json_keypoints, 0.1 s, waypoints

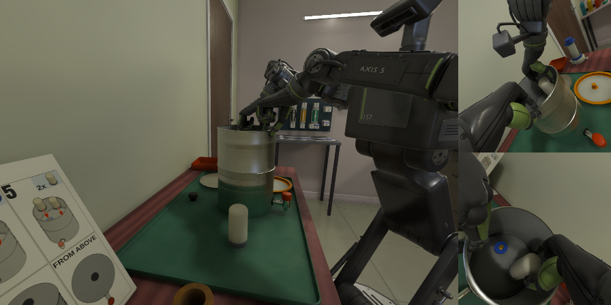R 486 -170 252, 0 0 -100, 96 -29 0, 29, tips 14 16 124, 15 77 126, 6 44 74, -10 40 66, -21 39 60. L 478 -42 281, 10 -24 -97, -37 89 -26, 0, tips 16 -42 123, 17 -53 125, 6 -45 62, -10 -43 56, -22 -42 51. Base. Camera 766 503 359, -28 -93 -23, -96 28 1
{"right": {"points": [486.0, -169.9, 372.0, 462.9, -162.6, 252.0, 509.5, -176.5, 252.0], "thumb": [13.7, 16.5, 124.4], "index": [15.0, 76.8, 125.9], "middle": [6.4, 43.5, 74.0], "ring": [-10.3, 39.8, 66.0], "little": [-21.2, 38.9, 59.5]}, "left": {"points": [465.8, -13.0, 396.6, 474.3, -32.8, 278.2, 481.7, -50.6, 283.3], "thumb": [15.9, -41.7, 123.4], "index": [16.7, -53.5, 124.9], "middle": [6.4, -44.8, 62.3], "ring": [-10.0, -43.3, 56.0], "little": [-21.8, -41.7, 50.9]}, "base": [0.0, 0.0, 0.000]}

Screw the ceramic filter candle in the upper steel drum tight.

{"right": {"points": [486.1, -167.9, 371.8, 473.4, -159.1, 251.7, 501.0, -177.0, 252.0], "thumb": [16.7, 31.5, 121.4], "index": [16.3, 60.3, 122.6], "middle": [6.4, 43.5, 71.0], "ring": [-10.2, 40.1, 62.2], "little": [-20.2, 38.9, 56.5]}, "left": {"points": [466.9, -13.6, 394.9, 474.6, -32.2, 276.1, 481.9, -50.2, 281.1], "thumb": [18.8, -70.3, 109.1], "index": [23.5, -19.8, 103.9], "middle": [6.4, -44.8, 62.2], "ring": [-10.1, -43.5, 55.9], "little": [-21.1, -40.8, 51.5]}, "base": [0.3, 0.3, 0.000]}
